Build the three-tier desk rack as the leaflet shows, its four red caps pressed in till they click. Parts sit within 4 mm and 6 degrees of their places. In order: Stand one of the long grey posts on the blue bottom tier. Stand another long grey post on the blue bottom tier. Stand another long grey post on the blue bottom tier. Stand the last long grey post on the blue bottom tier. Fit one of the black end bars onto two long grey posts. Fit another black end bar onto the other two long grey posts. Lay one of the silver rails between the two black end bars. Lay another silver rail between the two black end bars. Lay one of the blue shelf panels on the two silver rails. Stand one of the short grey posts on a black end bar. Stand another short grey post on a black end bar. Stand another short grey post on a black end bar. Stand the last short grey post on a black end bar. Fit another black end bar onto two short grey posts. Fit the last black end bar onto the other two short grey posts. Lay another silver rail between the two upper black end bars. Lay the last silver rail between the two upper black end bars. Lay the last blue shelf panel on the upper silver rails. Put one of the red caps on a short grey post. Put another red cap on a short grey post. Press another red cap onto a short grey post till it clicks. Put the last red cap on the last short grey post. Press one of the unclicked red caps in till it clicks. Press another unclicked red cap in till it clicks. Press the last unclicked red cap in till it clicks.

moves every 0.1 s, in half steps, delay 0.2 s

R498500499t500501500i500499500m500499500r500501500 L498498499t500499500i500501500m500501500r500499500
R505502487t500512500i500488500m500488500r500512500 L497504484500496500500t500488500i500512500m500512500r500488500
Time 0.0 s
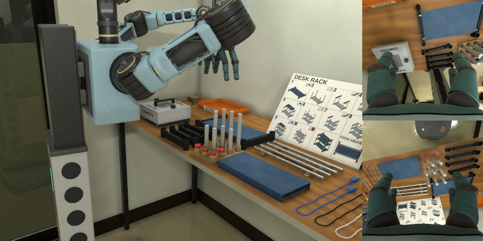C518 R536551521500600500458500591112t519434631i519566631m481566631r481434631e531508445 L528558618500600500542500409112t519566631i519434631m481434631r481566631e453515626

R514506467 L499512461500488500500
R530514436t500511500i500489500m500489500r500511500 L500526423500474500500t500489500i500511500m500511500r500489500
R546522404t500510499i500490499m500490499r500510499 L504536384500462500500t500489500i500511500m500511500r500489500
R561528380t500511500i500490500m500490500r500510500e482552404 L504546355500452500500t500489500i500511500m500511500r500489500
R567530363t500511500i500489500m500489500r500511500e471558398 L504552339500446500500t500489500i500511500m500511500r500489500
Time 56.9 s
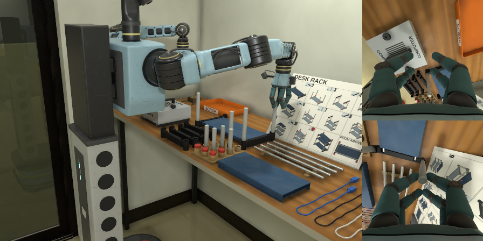C518 R604592574500600499565501576011t519487631i519514631m481506628r481492628e561532511 L505578658500600500598500522034t519525631i519475631m481475631r481525631e428530658

hold
Ri500491497
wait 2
Rt500504499i500493498 L507500475500510500500t500496500i500504501m500503500r500497500
Rt500501500i500498499 L517502449500524500500t500493498i500509498m500510498r500490498
Rt500499500i500501500m500501500r500499500 L533504410500544500500t500497499i500503500m500503500r500497500
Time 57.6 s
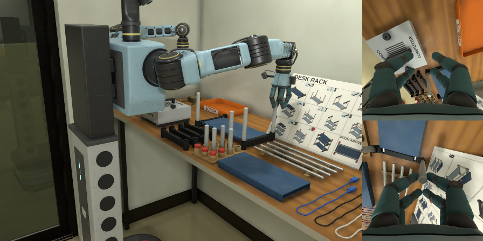C518 R604592574500600499565501576011t519487631i519514631m481507628r481491628e561532511 L505578658500600500598500522034t519525631i519475631m481475631r481525631e428530658

R499496497t500497500i500503500m500503500r500497500 L545506378500558500500t500491498i500511497m500512497r500488497
R500476496t500495500i500505500m500506501r500494501 L554506354500570500500t500502501i500498501m500498501r500502501
R498454489t500492500i500507500m500511502r500491502 L557508340500574500500t500502501i500498501m500497501r500503501e596478482
R497440456t500495500i500505500m500511502r500491502 L558508336500578500500e606474473
R495444415r500493502 L559510334500578500500e616478464
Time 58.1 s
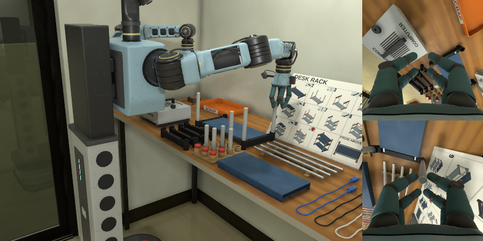C518 R604591574500600499565501576017t519484631i519517631m481509628r481489629e561532511 L512579642500600501600500494018t519517630i519483629m481484629r481516630e437528658

R493468374m500505501r500495501 L560510332498580499500e622482453
R493496346m500503501 L560510330498580499500e623488443
R491518333 L560508332498580499500e624492430
R490530330 L559508334498578499500
R490532330 L559510334498578499500
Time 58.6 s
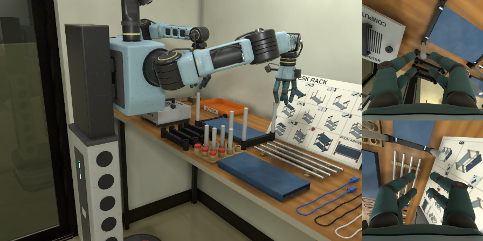C518 R604583558501600499565500576027t519479631i519522631m481520631r481480631e562527493 L524580611500600501583501445026t519521631i519479631m481479631r481521631e459523650

R489534332499498502500m500501500 L558510336498580499500
R489532338e454532375 L558510336498580499500
R489530349 L558508336498580499500
R492524378499500502500 L555508343498576499500
R491520407 L551508355499570497500
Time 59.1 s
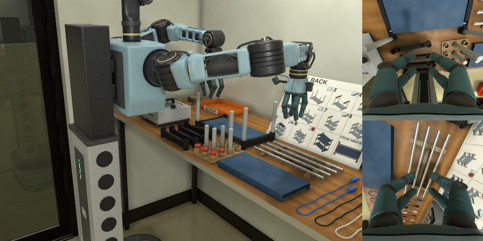C518 R603589525501600500564500577027t519479631i519522631m481521631r481479631e557532464 L536582579499600501543501410026t519521631i519479631m481479631r481521631e482524632

R493512444 L542508381497556497500
L529506410497542497500
L517502447499526497500
L507500475499514497500
hold
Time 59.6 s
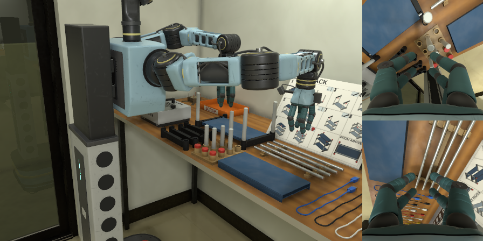C518 R603593508500600500564500577027t519479631i519522631m481522631r481479631e551536451 L546584552499600501501501400026t519521631i519479631m481479631r481521631e496528610

hold
hold
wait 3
R497496503 L497498503
L496498505
hold
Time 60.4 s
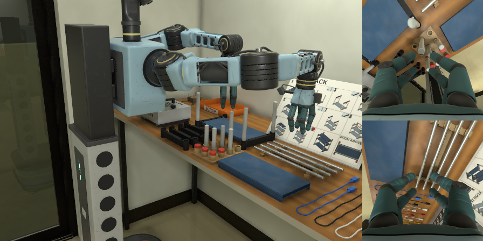C518 R603593507500600500564500577027t519479631i519522631m481522631r481479631e551536451 L547584548500600500495500400026t519521631i519479631m481479631r481521631e497528606

hold
hold
hold
L496512500
L495526502
L494540504
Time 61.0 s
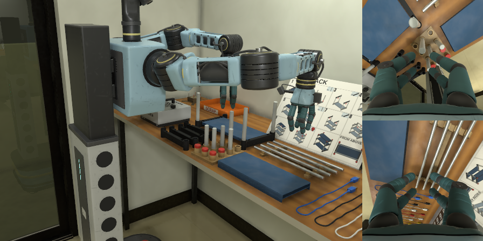C518 R603593508500600500564500577027t519479631i519522631m481522631r481479631e551536451 L547584549500600500495500400026t519521631i519479631m481479631r481521631e496528607

L496544505
L497542503
L497536501
L496524500
L496514500
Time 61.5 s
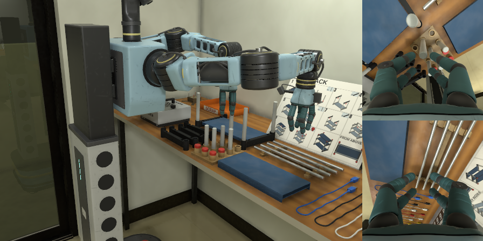C518 R603593508500600500564500577027t519479631i519522631m481522631r481479631e551536451 L547592550500600500495500400026t519521631i519479631m481479631r481521631e497531608

hold
hold
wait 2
Lt500495500i500504500m500505500r500495500
hold
Lt500495500i500505500m500505500r500495500
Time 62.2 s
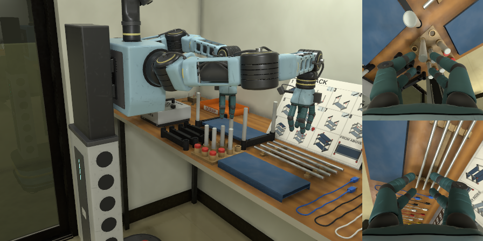C518 R603593508500600500564500577027t519479631i519522631m481522631r481479631e551536451 L547594549500600500495500400026t519521631i519479631m481479631r481521631e497532608

Lt500495500i500505500m500505500r500495500
Li500504500m500504500r500496500
Lt500496498i500505498m500506498r500494498
Lt500490495i500516493m500516493r500484493
Lt500484492i500525487m500524487r500476487
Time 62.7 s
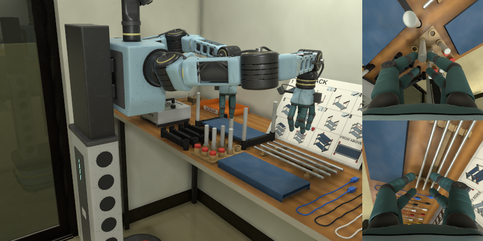C518 R603593508500600500564500577027t519479631i519522631m481522631r481479631e551536451 L547594549500600500495500400014t519514631i519484631m481486631r481514631e497532608

L497486501t500486494i500523489m500519490r500481490
L497464501t500486494
L499446521m500514493r500486493
L501440556m500513493
L505448598
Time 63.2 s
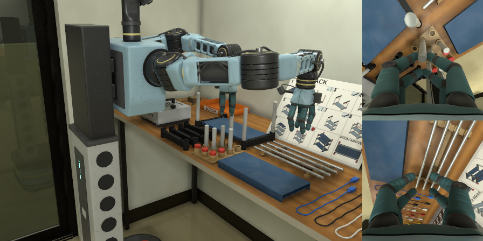C518 R603593508500600500564500577027t519479631i519522631m481522631r481479631e551536451 L547592550500600500495500400010t519512630i519487630m481495627r481506627e497532608

L509462633t500487495i500521490r500487493
L510478653
L511488662m500512494
L510494665t500488495i500520491r500488494
L510498665i500519491m500511494r500489494
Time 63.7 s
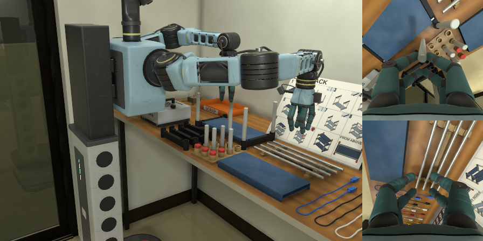C518 R603593508500600500564500577027t519479631i519522631m481522631r481479631e551536451 L549583570501600500495500400010t519512630i519487630m481495627r481505628e492528620

L510500665t500489496i500518492m500510495r500490495e455506564
L510502665e458508555
L510504665i500517492m500509495r500491495e462506546
L509504667t500490496i500517493m500509496r500491496
L509504661i500516493m500508496r500492496
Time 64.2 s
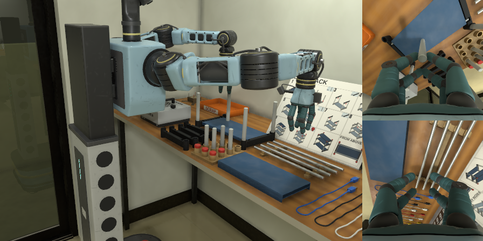C518 R603593508500600500564500577027t519479631i519522631m481522631r481479631e551536451 L551583603500600500495500400010t519513630i519486630m481494628r481506628e482529635

L508502652i500515494m500507497
L505502632t500491497r500493497
L504502604
L502500571t500492497i500514494m500506497
Lr500494497
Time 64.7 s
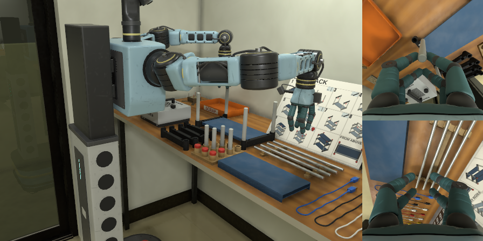C518 R603593508500600500564500577027t519479631i519522631m481522631r481479631e551536451 L553584632500600499495499400010t519513630i519486630m481494628r481506628e477532641

L498498516t500493497i500513495m500505498r500495498
Li500512495m500504498r500496498
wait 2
Li500513495r500495497
L496504499m500506497r500494497
L495508496t500492497
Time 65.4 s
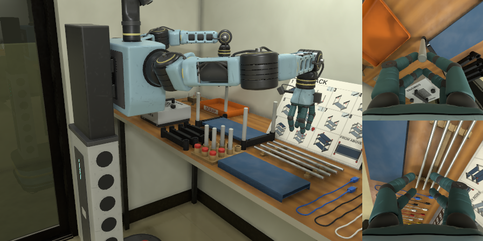C518 R603593508500600500564500577027t519479631i519522631m481522631r481479631e551536451 L554584639500600500495500400011t519513630i519486630m481494628r481506628e476532642

L493512495i500514494
L493514495m500507497r500493497
L494514498
L496516499
L496516500
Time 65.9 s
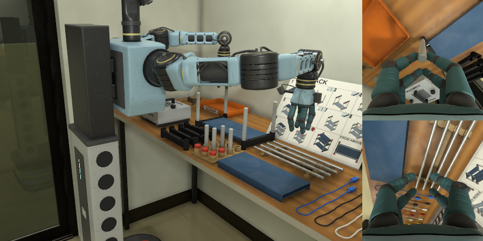C518 R603593508500600500564500577027t519479631i519522631m481522631r481479631e551536451 L553586639500600500495500400011t519513630i519486630m481494628r481506628e476533642

L496516500
L496514500
L497514501
L497514501m500506497r500494497
L497514501
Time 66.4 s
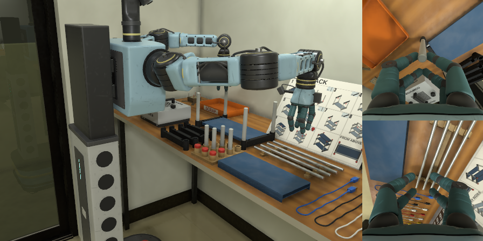C518 R603593508500600500564500577027t519479631i519522631m481522631r481479631e551536451 L553589639500600500495500400011t519513630i519486630m481494628r481506628e476534643

L496514499
L496514500
L496512500
hold
L497500501
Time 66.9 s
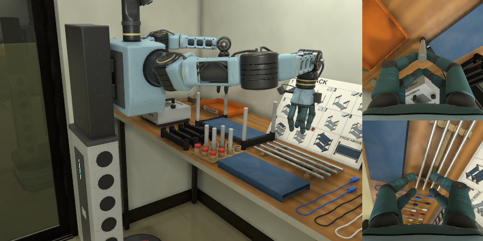C518 R603593508500600500564500577027t519479631i519522631m481522631r481479631e551536451 L553592639500600500495500400010t519513630i519486630m481494628r481506628e476536643

L497498501
hold
hold
hold
hold
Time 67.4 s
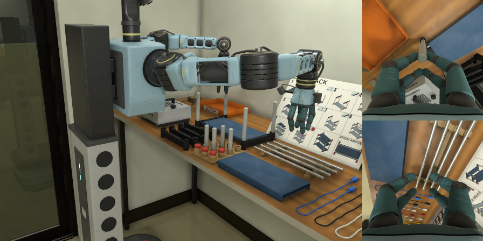C518 R603593508500600500564500577027t519479631i519522631m481522631r481479631e551536451 L553592639501600500495500400010t519513630i519486630m481494628r481506628e476536643

Lt500493497i500513495
Lt500497499i500506498m500503499r500497499
Lt500501500i500499500m500499500r500501500
Lt500502500i500497500m500497500r500503500
Lt500504500i500495500m500495500r500505500
Lt500508500i500492500m500490501r500510501
Li500494500m500489502r500511502
Li500497500m500490502r500510502
Lt500501501i500499501m500493502
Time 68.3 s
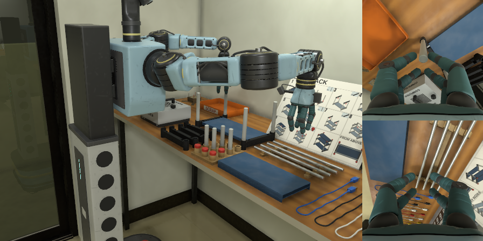C518 R603593508500600500564500577027t519479631i519522631m481522631r481479631e551536451 L553592639500600500495500400023t519519630i519480630m481487629r481513629e476536643

Lr500504501
hold
L496482499
L496460499
L482444480501484498500
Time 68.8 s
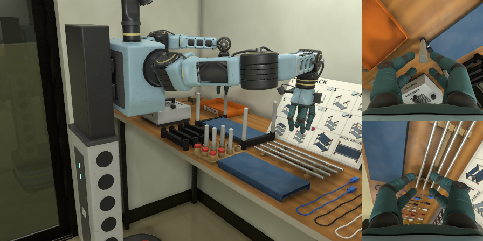C518 R603593508500600500564500577027t519479631i519522631m481522631r481479631e551536451 L553592639500600500495500400028t519522631i519478631m481479631r481521630e476536643

L463440456501462498500
L440450431501438496500
L425466415501422496500
L416480403500414496500
L413488400500410496500
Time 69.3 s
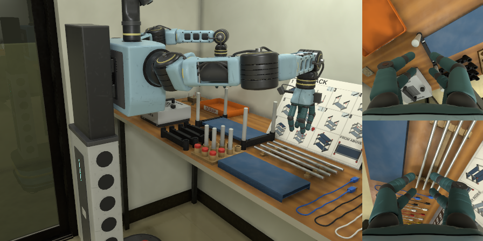C518 R603593508500600500564500577027t519479631i519522631m481522631r481479631e551536451 L548583632502600501515501401028t519522631i519478631m481479631r481521631e472531645

L412494397497408497500
L412496397497408497500e471474509
L412508397495408496500e480476503
L412522397496408494500
L412544397496408494500
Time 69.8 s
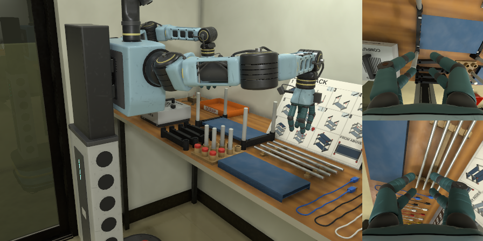C518 R603593508500600500564501577027t519479631i519522631m481522631r481479631e551536451 L532580612504600503568499427028t519522631i519478631m481479631r481521631e464527649

L412564397496408494500
L412578397496408494500
L414586398494408493500
L412588397494408493500
L412590397492410493500e565510458
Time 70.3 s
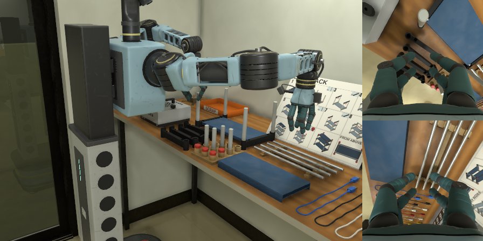C518 R603593508500600500564500577027t519479631i519522631m481522631r481479631e551536451 L516591592507600505598494480028t519522631i519478631m481479631r481521631e464524648

L415588401492414493500
L419582406492418493500
L431568421493430495500
L446552440495444496500
L465534462497464497500
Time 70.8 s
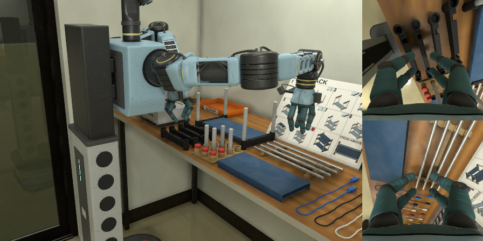C518 R603593508500600500564500577027t519479631i519522631m481522631r481479631e551536451 L500608573509599507592490538028t519522631i519478631m481479631r481521631e476526640

L480518480
L490506492498492499500
hold
hold
L497500501
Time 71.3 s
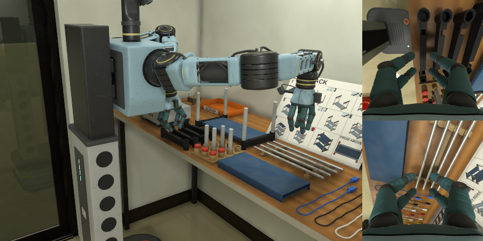C518 R603593508500600500564500577027t519479631i519522631m481522631r481479631e551536451 L495613566509599507582489556028t519522631i519478631m481479631r481521631e484530633

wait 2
L499516504
L502532505
L504546508
L504552506
L502550505
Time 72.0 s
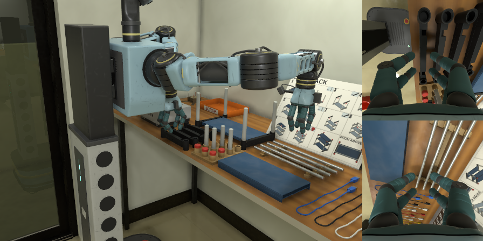C518 R603593508500600500564500577027t519479631i519522631m481522631r481479631e551536451 L495615567509599507582489556028t519522631i519478631m481479631r481521631e484531633

L500544504
L499530504
hold
hold
hold
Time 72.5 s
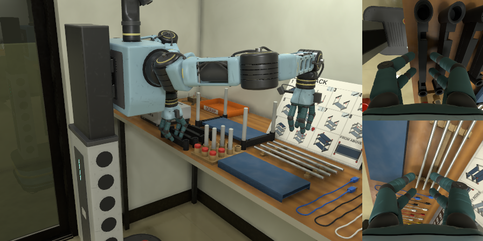C518 R603593508500600500564500577027t519479631i519522631m481522631r481479631e551536451 L496624567509599507582489556028t519522631i519478631m481479631r481521631e486536632

hold
Lt500494500i500506500m500504501r500496501
Lm500504501
Lt500494499m500505500r500496500
Lt500495500i500506500m500506500r500495500
Lt500496499i500505498m500506498r500495498
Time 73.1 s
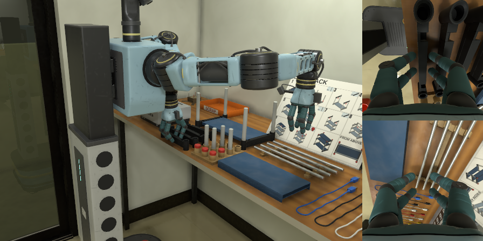C518 R603593508500600500564500577027t519479631i519522631m481522631r481479631e551536451 L496625568509599507582489556020t519518631i519481631m481481632r481519631e486537632

Lt500489496i500516493m500517493r500483494
L498496499t500482491i500527486m500526486r500474487
L498474499e496482500
L500446504500502500500t500485493i500524488m500523489r500478489e484462513
L513412524499516502500t500486494i500523489m500522489r500480490
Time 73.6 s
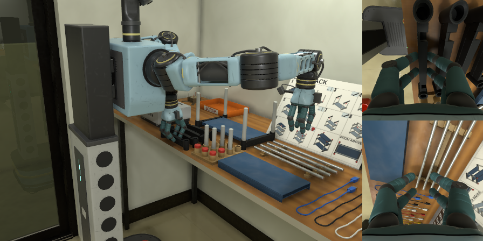C518 R603593508500600500564500577027t519479631i519522631m481522631r481479631e551536451 L496625568509599507582489556011t519513630i519486631m481486630r481513630e486537632

L528386546501532503500
L545370570500550504500
L554366586502560505500
L559366594502568507500t500487494m500521489
L562366599502570505500
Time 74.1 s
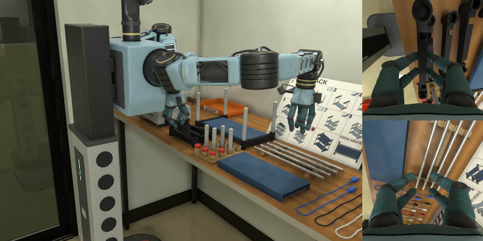C518 R603593508500600500564500577027t519479631i519522631m481522631r481479631e551536451 L500609573508599506589490545010t519512630i519486631m481486630r481513630e478527639

L565368601502574505500
L568378606500576504500
L573408614500582506500
L576442624500588506500
L580470630500592504500
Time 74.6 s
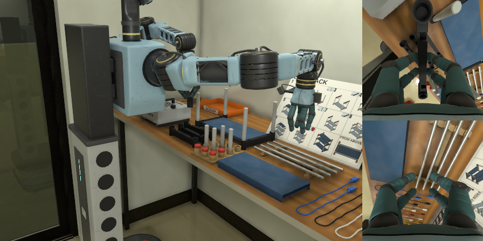C518 R603593508500600500564500577027t519479631i519522631m481522631r481479631e551536451 L512584592507600503600493500010t519512630i519486631m481486630r481513630e460521649

L583488633501594503500
L580502630501590503500
L575514621502584501500e523522496
L561520601500570500500
L545522576500554500500
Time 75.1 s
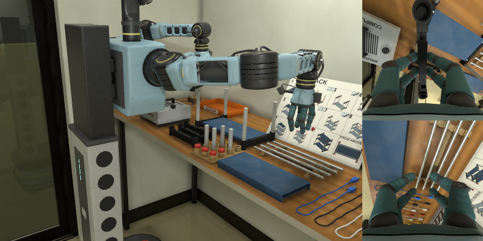C518 R603593508500600500564500577027t519479631i519522631m481522631r481479631e551536451 L528576616503600498582496443010t519512630i519486631m481486630r481513630e458526652

L528516546501534498500
L513510524
hold
hold
hold
